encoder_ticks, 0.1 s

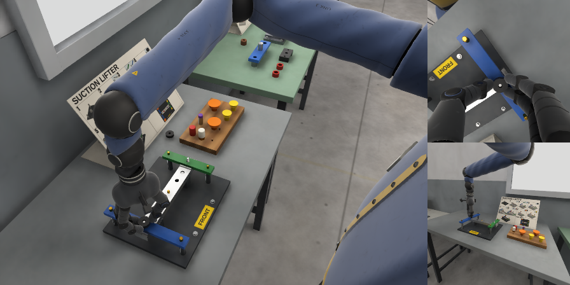R joints 95 2 -101 101 -78 3 125, 609 208 104, -1 1 -100, 44 90 0, 19, tips 0 -21 176, 15 21 178, -15 21 178. Torso joints 754. Base. Camera 180 466 856, 43 -56 -71, -79 -61 0
3128,2065,896,3201,1165,2083,3475,19,0,-21,176,15,21,178,-15,21,178,754,0,0,2048

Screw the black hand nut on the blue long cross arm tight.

3127,2065,892,3201,1169,2078,3689,7,0,-20,176,15,20,177,-15,20,177,758,0,0,2048
